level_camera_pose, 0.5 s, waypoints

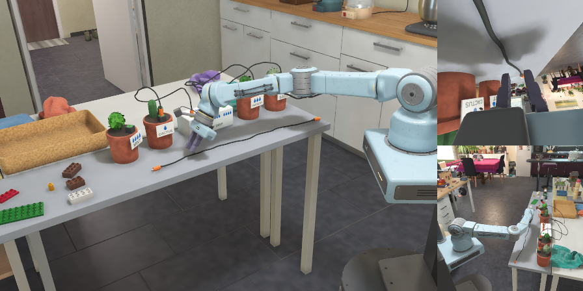R -125 684 1316, -50 81 -31, 52 0 -85, 22. Base. Camera 1484, -2 46 89, 100 4 0
R469671579450581469552500415022 B500500500

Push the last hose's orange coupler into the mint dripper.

R450667563460586467563500423022
